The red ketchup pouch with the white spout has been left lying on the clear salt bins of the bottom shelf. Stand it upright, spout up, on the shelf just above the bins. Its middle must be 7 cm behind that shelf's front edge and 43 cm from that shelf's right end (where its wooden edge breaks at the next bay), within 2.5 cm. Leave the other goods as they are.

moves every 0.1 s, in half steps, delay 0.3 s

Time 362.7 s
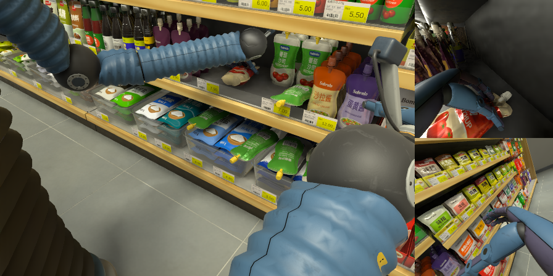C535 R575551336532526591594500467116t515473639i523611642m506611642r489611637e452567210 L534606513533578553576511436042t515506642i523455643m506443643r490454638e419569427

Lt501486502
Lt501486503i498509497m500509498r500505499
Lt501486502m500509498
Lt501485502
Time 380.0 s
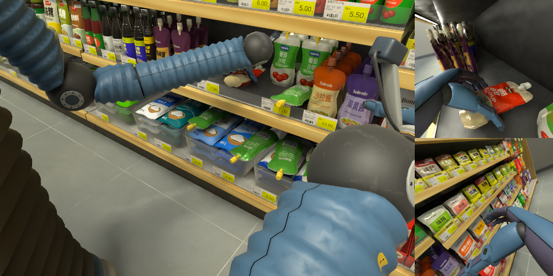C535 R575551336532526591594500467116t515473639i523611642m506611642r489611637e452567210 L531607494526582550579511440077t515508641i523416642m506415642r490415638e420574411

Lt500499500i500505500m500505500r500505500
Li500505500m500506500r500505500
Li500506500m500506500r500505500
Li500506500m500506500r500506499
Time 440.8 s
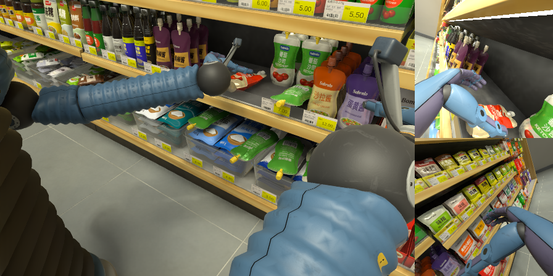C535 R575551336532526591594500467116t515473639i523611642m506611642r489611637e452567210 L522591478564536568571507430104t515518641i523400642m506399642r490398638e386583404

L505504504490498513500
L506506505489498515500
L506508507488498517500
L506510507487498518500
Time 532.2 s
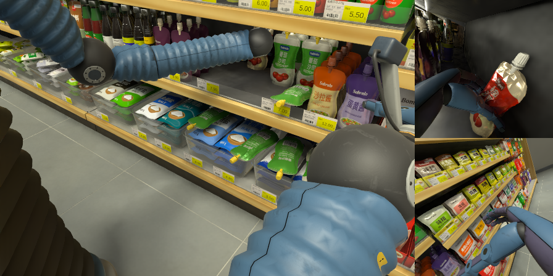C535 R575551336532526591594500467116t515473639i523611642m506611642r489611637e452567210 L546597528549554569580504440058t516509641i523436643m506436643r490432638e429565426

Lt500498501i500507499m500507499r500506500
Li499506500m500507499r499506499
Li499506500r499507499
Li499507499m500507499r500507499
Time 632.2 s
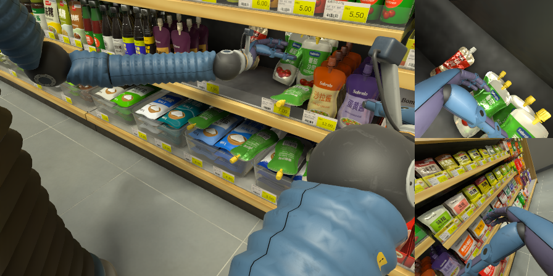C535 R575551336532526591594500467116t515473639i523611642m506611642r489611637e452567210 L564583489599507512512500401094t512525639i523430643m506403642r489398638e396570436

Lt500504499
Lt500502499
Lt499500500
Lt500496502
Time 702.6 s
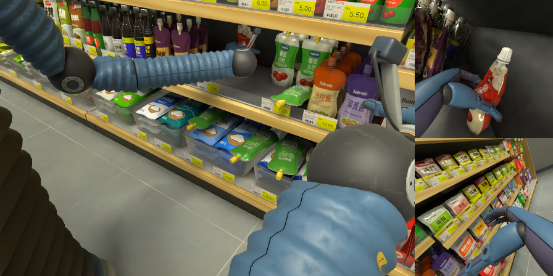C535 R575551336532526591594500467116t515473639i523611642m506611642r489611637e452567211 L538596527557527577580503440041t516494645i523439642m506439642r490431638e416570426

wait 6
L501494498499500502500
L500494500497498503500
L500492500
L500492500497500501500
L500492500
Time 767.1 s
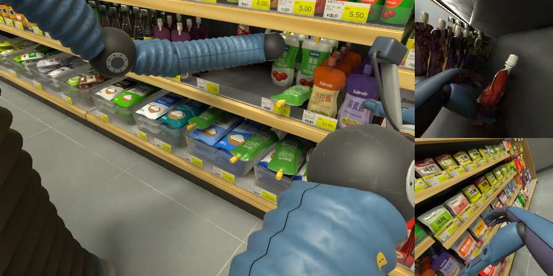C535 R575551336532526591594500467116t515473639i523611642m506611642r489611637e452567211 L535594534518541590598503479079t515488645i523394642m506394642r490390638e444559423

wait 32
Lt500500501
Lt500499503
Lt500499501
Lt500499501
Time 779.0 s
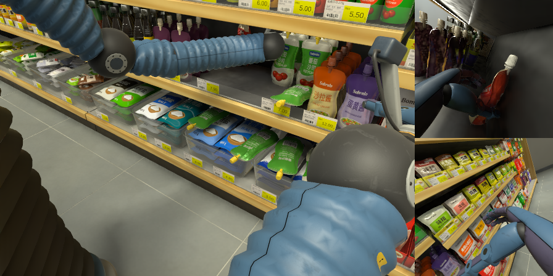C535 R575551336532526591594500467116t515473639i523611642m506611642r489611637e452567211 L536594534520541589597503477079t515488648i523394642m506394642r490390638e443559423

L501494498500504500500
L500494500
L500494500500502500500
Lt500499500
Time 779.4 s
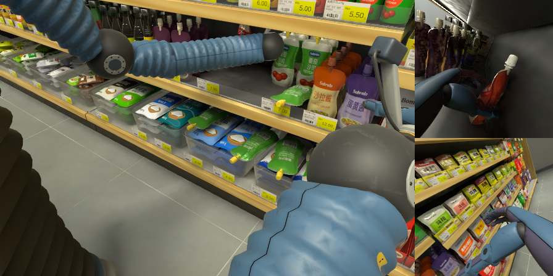C535 R575551336532526591594500467116t515473639i523611642m506611642r489611637e452567211 L536594533521541589597503475079t515488648i523394642m506394642r490390638e441560424

hold
hold
Lt500499500
hold
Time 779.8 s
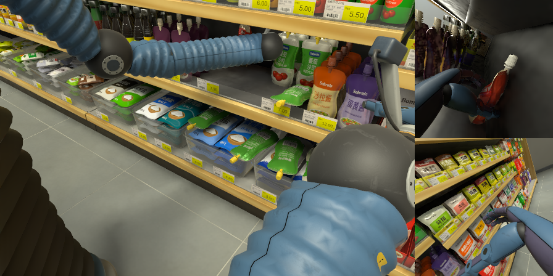C535 R575551336532526591594500467116t515473639i523611642m506611642r489611637e452567211 L536594534523541588596504474079t515488648i523394642m506394642r490390638e441560424

hold
Lt500499500
hold
hold
Lt501499500
hold
hold
Lt500499500
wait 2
Lt500499500
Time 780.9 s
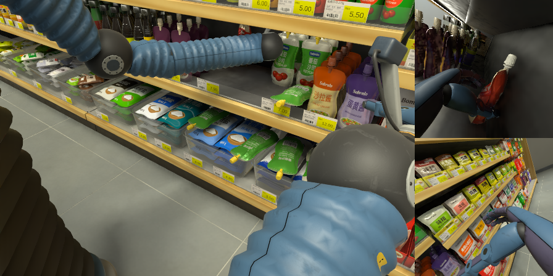C535 R575551336532526591594500467116t515473639i523611642m506611642r489611637e452567211 L536594534523541588596503474078t515487648i523394642m506394642r490390638e441560424

hold
hold
Lt500499500
hold
hold
Lt500499500
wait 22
L501494498
hold
L501496498
L501496498
hold
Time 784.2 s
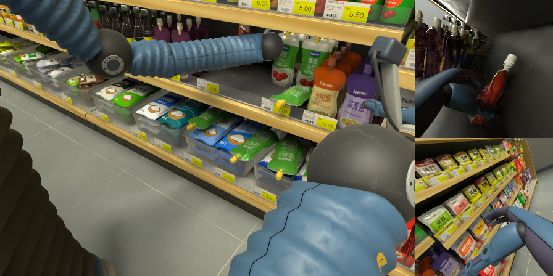C535 R575551336532526591594500467116t515473639i523611642m506611642r489611637e452567211 L537594534523541588596503474077t515486647i523394642m506394642r490390638e441560424

L501494498
L501494498
L501494498
L501496498
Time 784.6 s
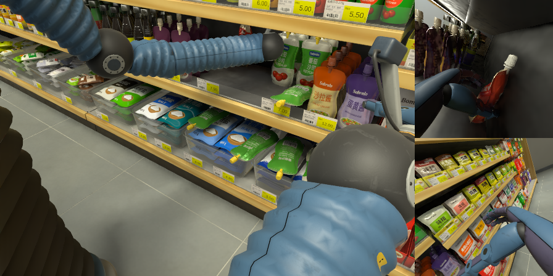C535 R575551336532526591594500467116t515473639i523611642m506611642r489611637e452567211 L537594534522541588596503474077t515486647i523394642m506394642r490390638e442559424

L501496498
L501494498502500501500t501499501
L501494498
hold
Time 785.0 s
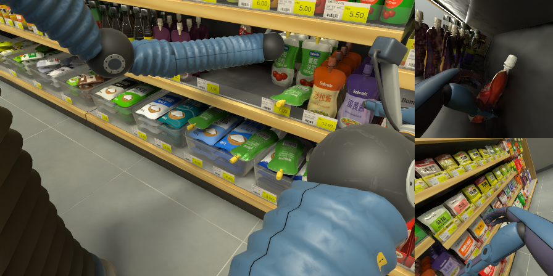C535 R575551336532526591594500467116t515473639i523611642m506611642r489611637e452567211 L538594533523541588596503474077t515486647i523394642m506394642r490390638e442559424

hold
Lt500498500
hold
hold
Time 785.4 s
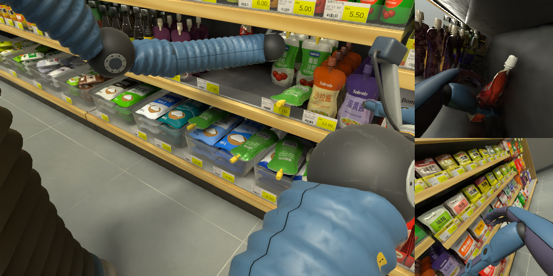C535 R575551336532526591594500467116t515473639i523611642m506611642r489611637e452567211 L538594533522541589596504474077t515486648i523394642m506394642r490390638e443559424

Lt500499500
Lt500499500
hold
hold
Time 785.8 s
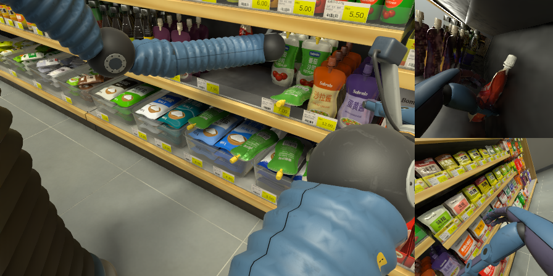C535 R575551336532526591594500467116t515473639i523611642m506611642r489611637e452567211 L538594533522541589596504474076t516484648i523394642m506394642r490390638e443559424

Lt500499500
hold
hold
Lt500499500
hold
hold
Lt500499500
hold
hold
Lt500499500
hold
hold
Lt500499500
hold
hold
Lt500499500
hold
hold
Lt500499500
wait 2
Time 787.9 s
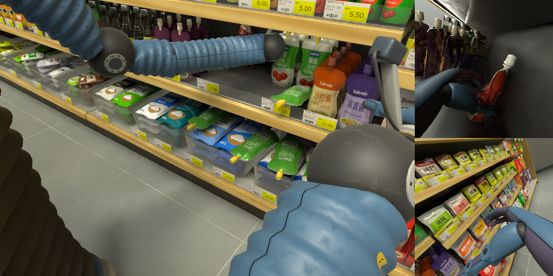C535 R575551336532526591594500467116t515473639i523611642m506611642r489611637e452567211 L538594533522541589596504474073t516482648i523394642m506394642r490390638e443559424

Lt500499500
hold
hold
Lt500499500
hold
hold
Lt500499500
hold
hold
Lt500499500
hold
hold
Lt500499500
hold
hold
Lt500499500
hold
hold
Lt500499500
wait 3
L496496500t500499500
L491496500501498498500
L488494501
L488494501
L488494501500498500500
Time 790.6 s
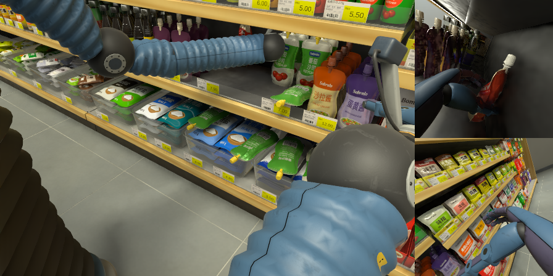C535 R575551336532526591594500467116t515473639i523611642m506611642r489611637e452567211 L537594534522540589597504474073t516482648i523394642m506394642r490390638e442559424

L490494502
hold
hold
hold
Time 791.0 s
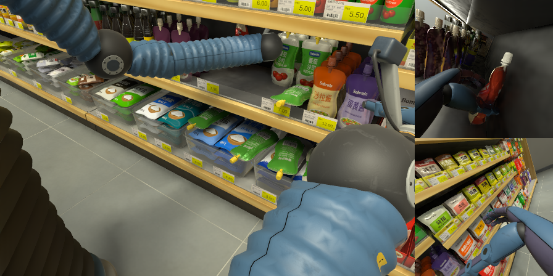C535 R575551336532526591594500467116t515473639i523611642m506611642r489611637e452567211 L535594534521540589597503475073t516482648i523394642m506394642r490390638e441560424

hold
hold
hold
hold
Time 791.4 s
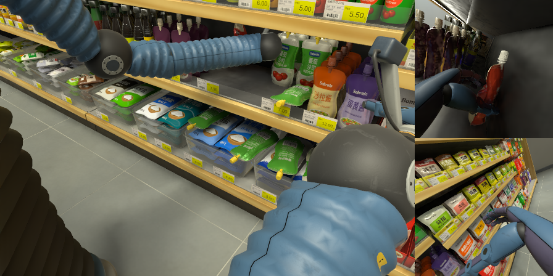C535 R575551336532526591594500467116t515473639i523611642m506611642r489611637e452567211 L535594534521540589597503475073t516481648i523394642m506394642r490390638e441560424

Li500505500m500506500r500505501
Li502506501r499506501
Li502506501m501505500r498506501
Li502506500m502503501r497506501
Li502506500r498506501
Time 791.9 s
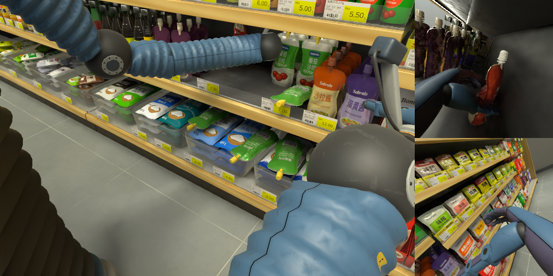C535 R575551336532526591594500467116t515473639i523611642m506611642r489611637e452567211 L535594534521540589597503475070t516481648i523397642m506397642r490393638e441560424

Lt500498500i502506500m501502501r500506500
Lt500498500i502505500m500503501r501506500
Lt499502499i502505500m500503501r501506500
Lt499503500i502505501m500503501r500506500
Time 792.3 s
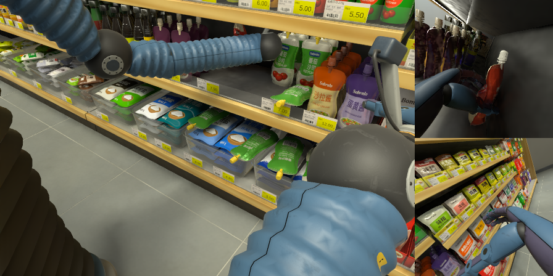C535 R575551336532526591594500467116t515473639i523611642m506611642r489611637e452567211 L535594534521540589597503475065t516482648i526404643m508401643r487401640e441560424

Lt499504500m500504501r500506500
Lt500504499i500504500m500504500r500506500
Lt500499499i499505500m499504500r500506500
Lt500499499i499505500m499504500r500506500
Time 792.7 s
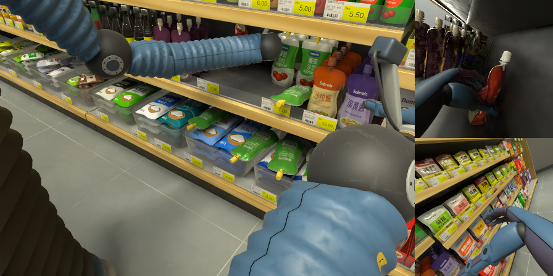C535 R575551336532526591594500467116t515473639i523611642m506611642r489611637e452567211 L535594534521540589597503475064t515486648i529409644m508405644r488409639e441560424

Lt500504499r500506499
Lt499506499i500504501m500503501r501506499
Lt500504499i500504501m500503501r501505500
Lt500501499i499505500m500504501r500504500
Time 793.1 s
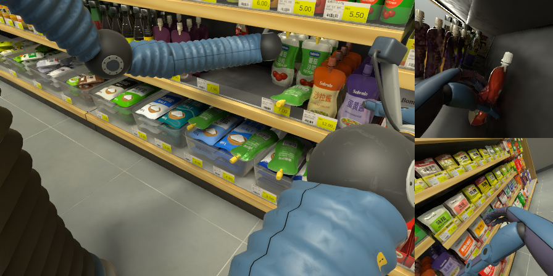C535 R575551336532526591594500467116t515473639i523611642m506611642r489611637e452567211 L535594534521540589597503475064t514490646i528412644m507410644r488417639e441560424

Lt500500499i499506500m500504500r500504500
Lt500501499m500505500r500504500
Lt500502499i499505500m500505500r500504500
Lt500501499i499505500r500504500
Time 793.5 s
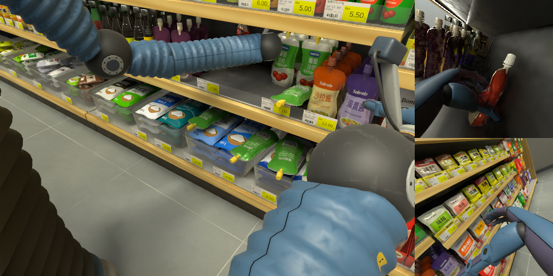C535 R575551336532526591594500467116t515473639i523611642m506611642r489611637e452567211 L535594534521540589597504475068t513498644i528416644m507414645r488424639e441560424

Li499505500m500505500r500504500
Li499505500m500505500r500504500
L499496497i499505500r501504500
Lm500505499r501504500
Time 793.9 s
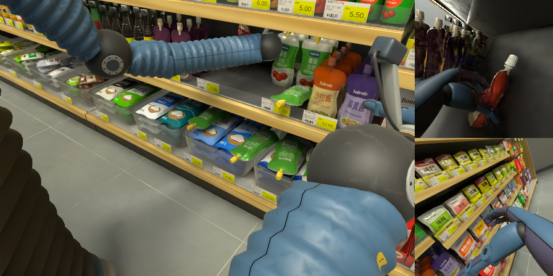C535 R575551336532526591594500467116t515473639i523611642m506611642r489611637e452567211 L535594534521540589597504476069t513502642i528420645m507418645r488428639e441560424

Li499505499m500505499r500504499
Li499505499r500505499
Lm499504500
Li499504500m499504500
Lm500504500r500504499
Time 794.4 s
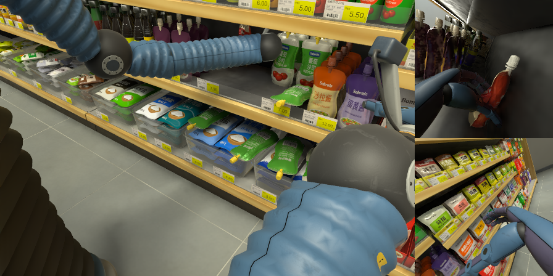C535 R575551336532526591594500467116t515473639i523611642m506611642r489611637e452567211 L535594534521540589597504476065t512503642i527424644m507423645r489433639e441560424

Li499504500m500505499r500504499
Li499504499r500504499
Li499505499m500505499r500504499
Lr500504499
Li499504500
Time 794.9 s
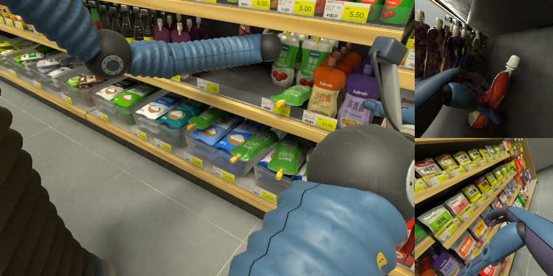C535 R575551336532526591594500467116t515473639i523611642m506611642r489611637e452567211 L535594534521540589597504475062t512503642i526426644m507426645r489435639e441560424

Lm499504499r501504499
Li499504500
Lm499504499r500504499
Li499505499r500504499
Lr500504499
Lm500504499r500504499
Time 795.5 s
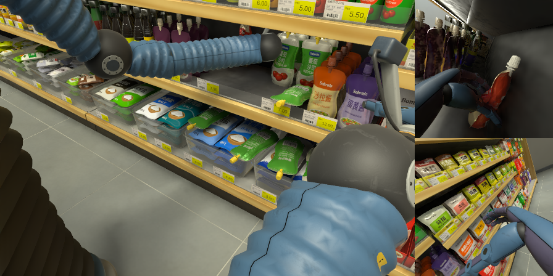C535 R575551336532526591594500467116t515473639i523611642m506611642r489611637e452567211 L535594534521540589597504475060t512503642i526428644m506428645r489437639e441560424

Lm500504500r500504499
Lr500504499
Li499504500m500504500
Lm500505499
hold
Li499505499m500505499
hold
Li499505499m499505499
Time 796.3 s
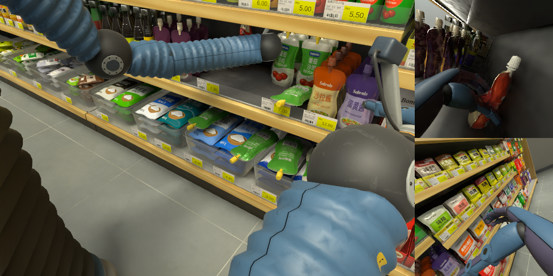C535 R575551336532526591594500467116t515473639i523611642m506611642r489611637e452567211 L535594534521540589597504475059t512503642i525429645m507430645r489437639e441560424

hold
Li500505499m499505498
hold
Li499505499m500505499
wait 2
Li499505499
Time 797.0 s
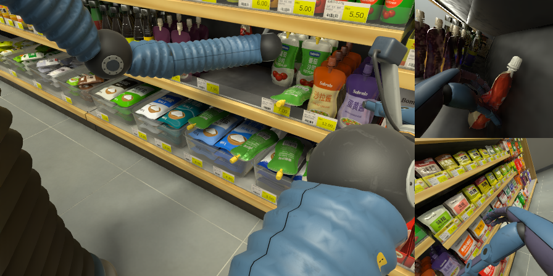C535 R575551336532526591594500467116t515473639i523611642m506611642r489611637e452567211 L535594534521540589597504475056t512503642i525432644m507432645r489438639e441560424

Lm500505498
hold
Lm500505499
Li499505499
hold
hold
Lm499505498
Li500505499
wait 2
Li499505499
Lm500504499
hold
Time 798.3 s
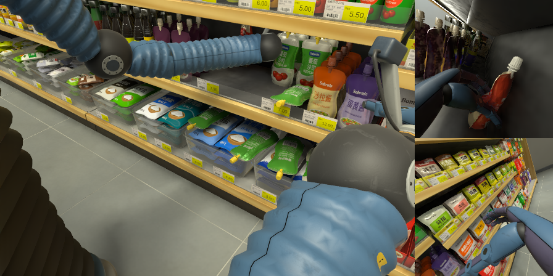C535 R575551336532526591594500467116t515473639i523611642m506611642r489611637e452567211 L535594534521540589597504475054t512503642i525436644m507434644r489438639e441560424

Li499505499
hold
hold
Li499505499
hold
Li499505498
Li499506498
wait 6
Lt503497501i499506498m499506497r500505499
Lt503493502i498508497m499507497r500507499
Lt503489503i498510497m499507497
hold
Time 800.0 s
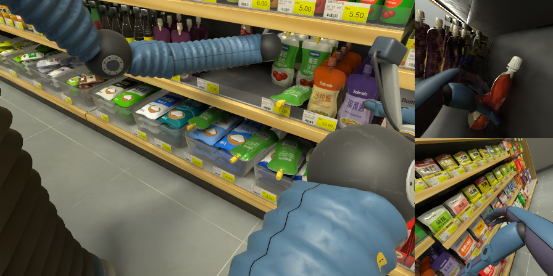C535 R575551336532526591594500467116t515473639i523611642m506611642r489611637e452567211 L535594534521540589597504475052t512504642i524439644m507434644r489439638e441560424

hold
hold
hold
hold
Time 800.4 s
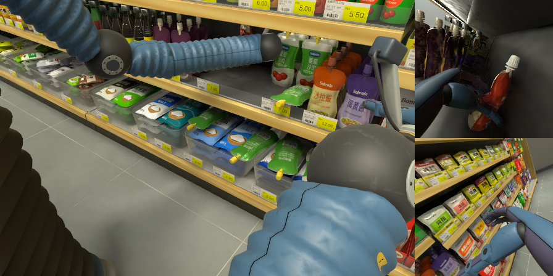C535 R575551336532526591594500467116t515473639i523611642m506611642r489611637e452567211 L535594534521540589597504475046t514501643i523443643m506438642r489443638e441560424

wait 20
L496492498
L496490498
L496490498
L496490498i499506497
L495490498
L495490498
hold
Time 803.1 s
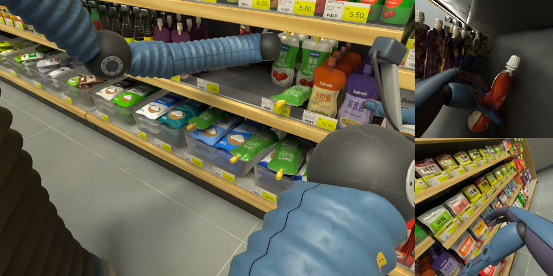C535 R575551336532526591594500467116t515473639i523611642m506611642r489611637e452567211 L534593534521540589597504475046t514501643i523442643m506438642r489443638e440560424

L498492499
hold
hold
hold
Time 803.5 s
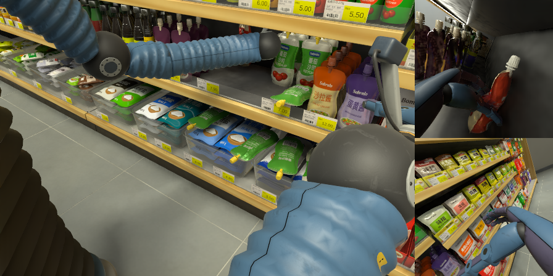C535 R575551336532526591594500467116t515473639i523611642m506611642r489611637e452567211 L534593534521540589597504475046t514501643i523442642m506438642r489444638e439561424

hold
hold
hold
hold
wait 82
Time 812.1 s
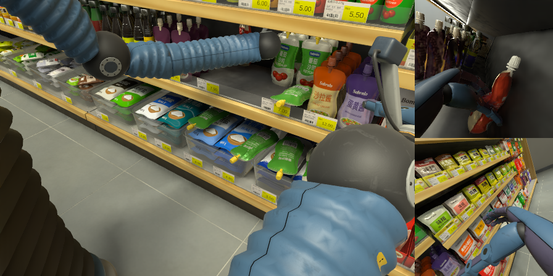C535 R575551336532526591594500467116t515473639i523611642m506611642r489611637e452567211 L534593534521540589597504475046t514501643i523443642m506438642r489444638e439561424

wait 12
L499494497
L499494488501504498500
L497492477501508498500
L497492463500514500500
L499490453501518498500
L496494450503520499500e447532482
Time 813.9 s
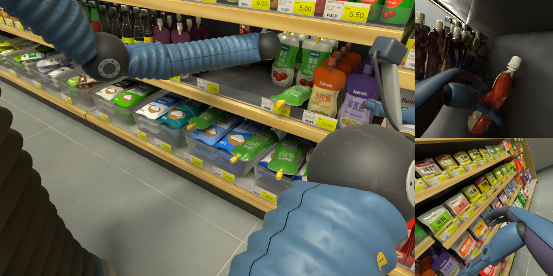C535 R575551336532526591594500467116t515473639i523611642m506611642r489611637e452567210 L534593532524540588596503473046t514501643i523443642m506438642r489444638e437563423

L496494450503522499500e444530488
L493492453503524499500e441528489
L493494453501524498500e440526488
L493494453501526498500
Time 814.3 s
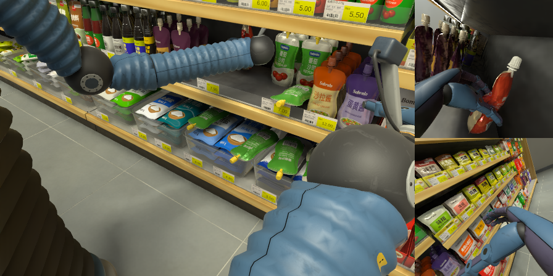C535 R575551336532526591594500467116t515473639i523611642m506611642r489611637e452567210 L534592522536539584591503459046t514501643i523443642m506438642r489444638e426570419

L490494454500526500500
L490494456502526501500
L489494457503528499500
L491494458501528498500
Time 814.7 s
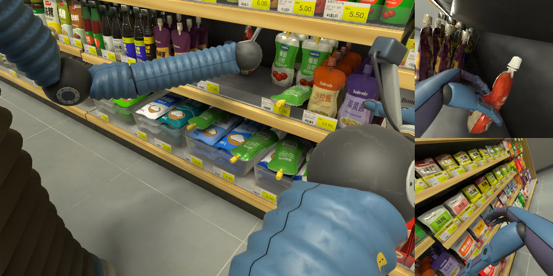C535 R575551336532526591594500467116t515473639i523611642m506611642r489611637e452567211 L534592510553539575581503441046t514501643i523443642m506438642r489444638e412575416

L490494460500528500500
L489494462500528500500e438504516
L486494463500526500500e436500519
L487492466501526498500
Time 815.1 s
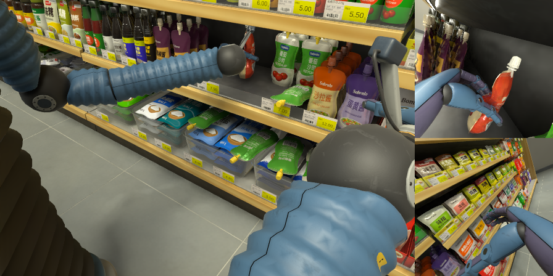C535 R575551336532526591594500467116t515473639i523611642m506611642r489611637e452567211 L533592502566539565569503428046t514501643i523443642m506438642r489444638e398578416

L489494466501528498500
L487496470500528500500
L487494472500528500500
L488494473500528500500
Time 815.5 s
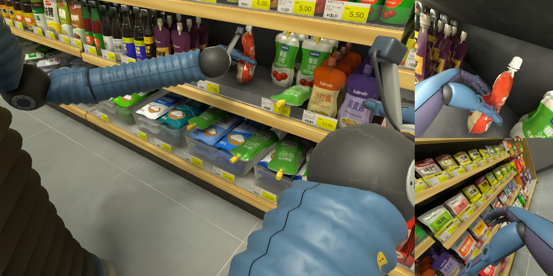C535 R575551336532526591594500467116t515473639i523611642m506611642r489611637e452567211 L531592494577539551554503416046t514501643i523443642m506438642r489444638e384578420

L487494474500528500500
L487494476500526500500
L488494479500526500500
L489494482500526500500
